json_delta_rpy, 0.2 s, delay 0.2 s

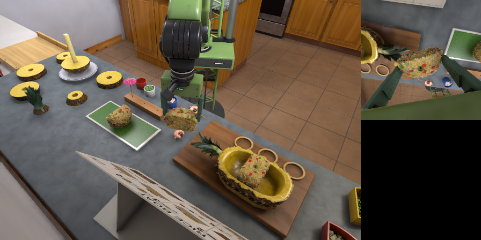R 888 0 173, 0 -1 -100, -11 -99 1, 99. Base. Camera 1417 64 650, -72 -9 -69, -12 99 -1

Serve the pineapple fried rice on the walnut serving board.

{"arm": {"position": {"x": 18.6, "y": 34.9, "z": 0.0}, "rotation": {"roll": 0.4, "pitch": 0.1, "yaw": 12.6}, "grip": 0.85}}
